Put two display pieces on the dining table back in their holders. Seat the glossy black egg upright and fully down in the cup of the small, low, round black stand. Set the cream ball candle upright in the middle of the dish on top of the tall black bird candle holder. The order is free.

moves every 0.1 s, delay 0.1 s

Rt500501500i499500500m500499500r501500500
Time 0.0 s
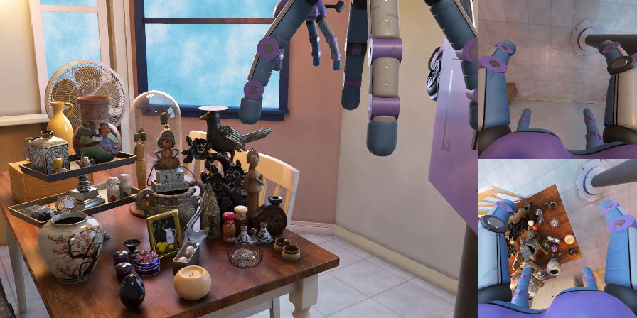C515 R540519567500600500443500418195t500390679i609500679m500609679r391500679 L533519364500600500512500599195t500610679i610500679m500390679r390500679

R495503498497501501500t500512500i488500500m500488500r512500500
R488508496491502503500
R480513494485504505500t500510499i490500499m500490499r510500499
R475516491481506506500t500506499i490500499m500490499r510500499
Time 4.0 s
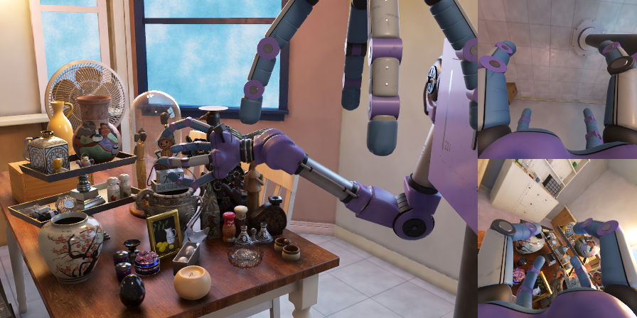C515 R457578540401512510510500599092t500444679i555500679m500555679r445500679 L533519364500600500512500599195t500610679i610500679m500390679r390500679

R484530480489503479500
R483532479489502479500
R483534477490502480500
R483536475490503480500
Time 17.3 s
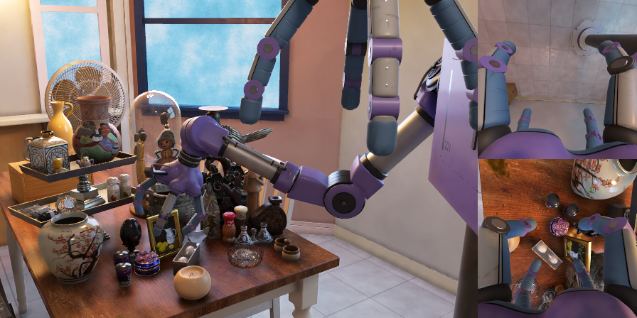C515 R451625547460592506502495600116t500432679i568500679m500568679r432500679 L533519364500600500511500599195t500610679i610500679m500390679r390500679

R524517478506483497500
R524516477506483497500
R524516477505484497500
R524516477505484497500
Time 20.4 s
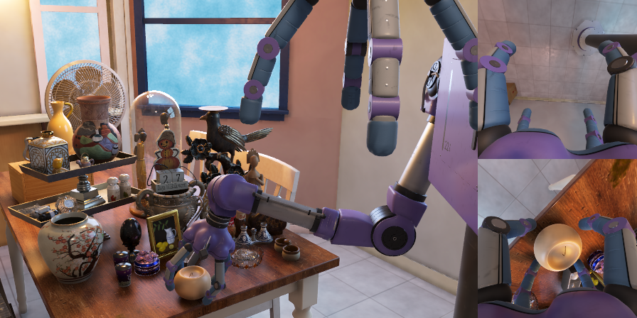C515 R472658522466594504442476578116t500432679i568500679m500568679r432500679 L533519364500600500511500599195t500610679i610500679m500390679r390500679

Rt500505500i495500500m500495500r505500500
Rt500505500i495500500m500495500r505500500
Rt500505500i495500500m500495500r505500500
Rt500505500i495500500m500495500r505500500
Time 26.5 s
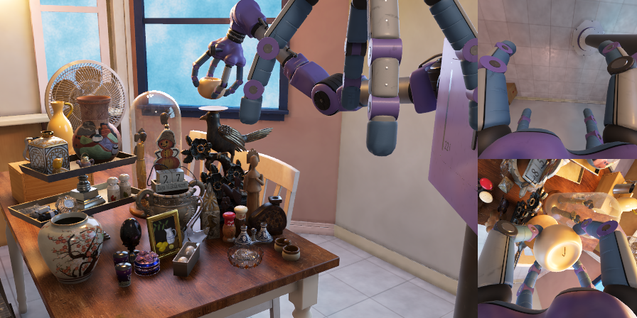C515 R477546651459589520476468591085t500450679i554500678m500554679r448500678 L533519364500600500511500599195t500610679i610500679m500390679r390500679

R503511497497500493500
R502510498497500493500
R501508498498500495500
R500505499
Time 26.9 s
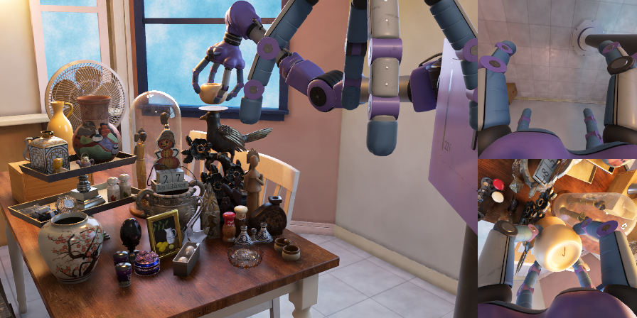C515 R479551650467593516473474593085t500450679i554500678m500554679r448500678 L533519364500600500512500599195t500610679i610500679m500390679r390500679

R501503500500500499500
R501501500
hold
R500499500
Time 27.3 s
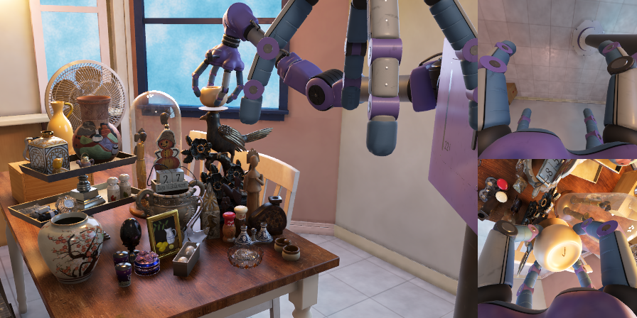C515 R479553649470594515472476593085t500450679i554500678m500554679r448500678 L533519364500600500511500599195t500610679i610500679m500390679r390500679

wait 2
R500501500
R500504500
R501505500
R501505500
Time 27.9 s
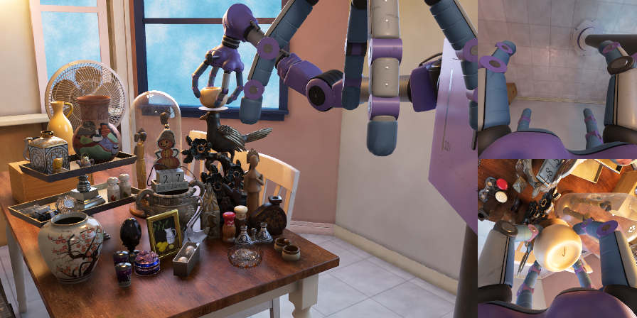C515 R479554650470594515472476593085t500450679i554500678m500554679r448500678 L533519364500600500511500599195t500610679i610500679m500390679r390500679

R500505500
R500505500
R500499500
hold
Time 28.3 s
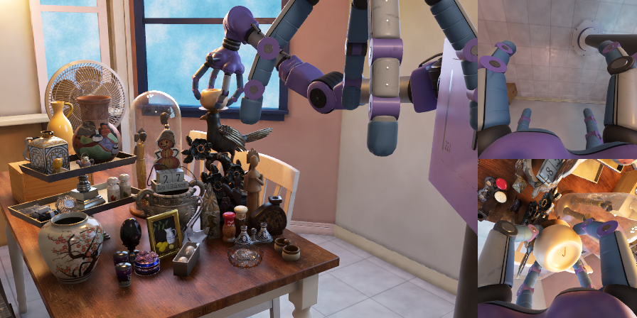C515 R479555650469594516472475593085t500450678i554500678m500554679r448501678 L533519364500600500512500599195t500610679i610500679m500390679r390500679

hold
hold
hold
hold
R500500500t500507498i489501497m501488497r510500497
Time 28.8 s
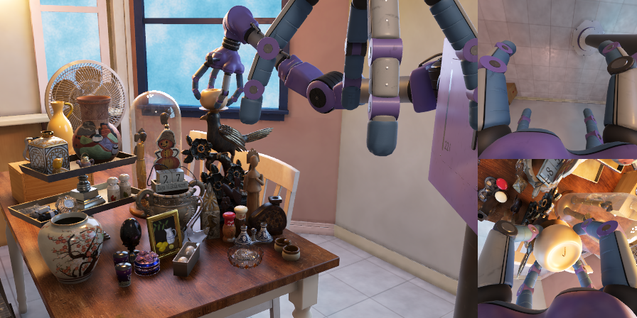C515 R479555650469594516472476593086t500449678i554500678m500555679r448500678 L533519364500600500511500599195t500610679i610500679m500390679r390500679

Rt500501500i499500500m500499500r501500500
Rt500498500i502500500m500502500r498500500
Rt500496500i504500500m500504500r496500500
Rt500491500i507500500m500507500r493500500
Rt500492500r493500500
Ri502500500m500502500r496500500
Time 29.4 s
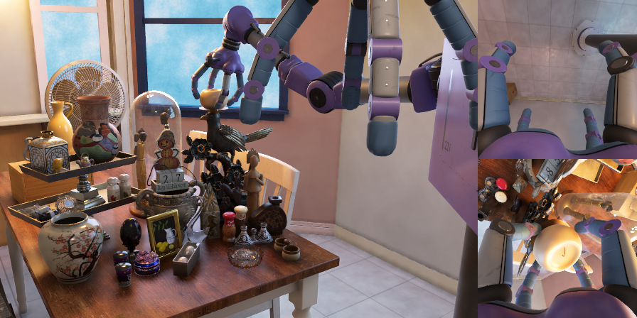C515 R479555650469594516472476593099t500442679i560500679m500560679r442500679 L533519364500600500511500599195t500610679i610500679m500390679r390500679

hold
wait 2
R502493499500500501500t500489500i511500500m500511500r489500500
R505485497500500502500
R509475496501500503500
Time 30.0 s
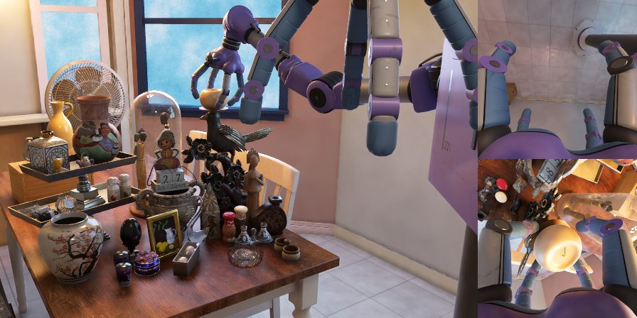C515 R479554649469594515472475593108t500436679i563500679m500563679r437500679 L533519364500600500511500599195t500610679i610500679m500390679r390500679

R510469495502500503500
R510466494502500503500m500501500
R509466493502500504500
R508466493501500504500
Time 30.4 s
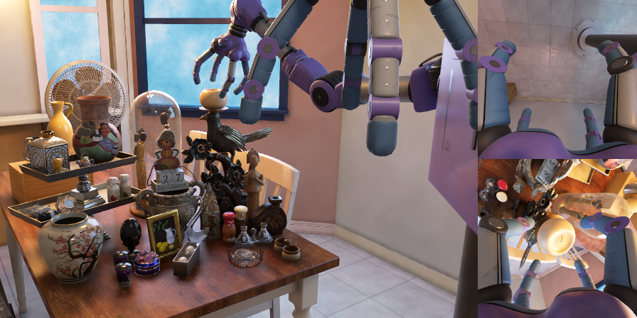C515 R483541647465592518474472592124t500428679i571500679m500572679r429500679 L533519364500600500511500599195t500610679i610500679m500390679r390500679

R507467494501500503500
R505471495501500503500
R504477495501500502500
R504484497501500502500
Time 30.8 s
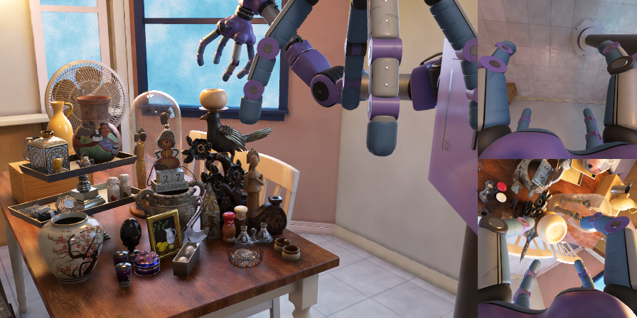C515 R486527645460589520475468592124t500428679i571500679m500572679r429500679 L533519364500600500511500599195t500610679i610500679m500390679r390500679

R502489498
R501494499
hold
hold
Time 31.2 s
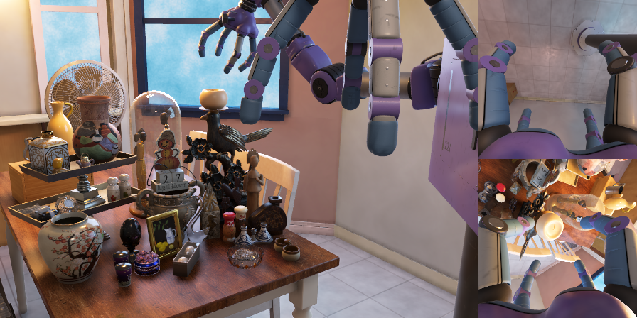C515 R487522644458588521476467591124t500428679i571500679m500572679r429500679 L533519364500600500511500599195t500610679i610500679m500390679r390500679

hold
hold
hold
hold
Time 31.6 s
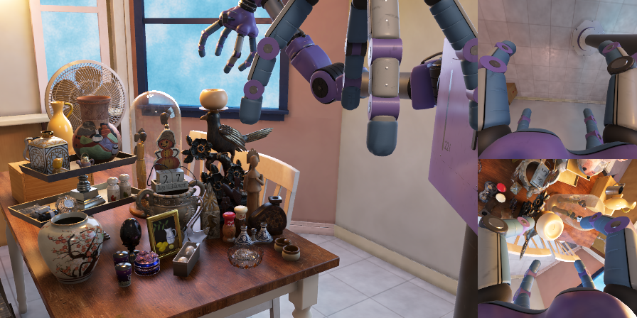C515 R487522644458588521476467591124t500428679i571500679m500572679r429500679 L533519364500600500511500599195t500610679i610500679m500390679r390500679

hold
hold
hold
hold
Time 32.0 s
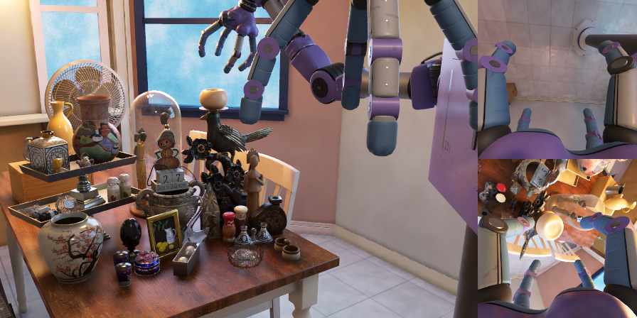C515 R487522644458588521476467591124t500428679i571500679m500572679r429500679 L533519364500600500511500599195t500610679i610500679m500390679r390500679

done
